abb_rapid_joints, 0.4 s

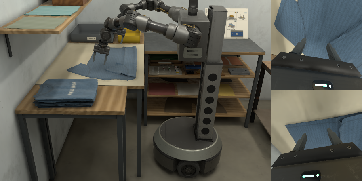R joints 108 45 -120 80 -62 8 32, 638 -430 69, 26 2 -97, -96 -6 -26, 70. L joints 106 -6 -128 57 -58 20 -108, 692 55 68, 25 2 -97, -96 -7 -26, 70. Torso joints 632. Base. Camera 257 1943 803, 8 -89 -45, -100 -9 0
T_ROB_R: MoveAbsJ [108.2,45.5,-120.1,79.9,-62.2,7.8,31.9], vmax, fine, tool0;
T_ROB_R: g_MoveTo 70.2;
T_ROB_L: MoveAbsJ [105.9,-6.1,-128.0,57.0,-58.1,20.3,-107.7], vmax, fine, tool0;
T_ROB_L: g_MoveTo 70.2;
Set_torso [631.8];
Set_base [0.0,0.0,0.0];

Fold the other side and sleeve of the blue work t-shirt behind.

T_ROB_R: MoveAbsJ [108.8,35.0,-123.0,60.9,-68.0,19.9,24.0], vmax, fine, tool0;
T_ROB_L: MoveAbsJ [105.2,-12.5,-134.0,38.2,-62.8,36.8,-118.1], vmax, fine, tool0;
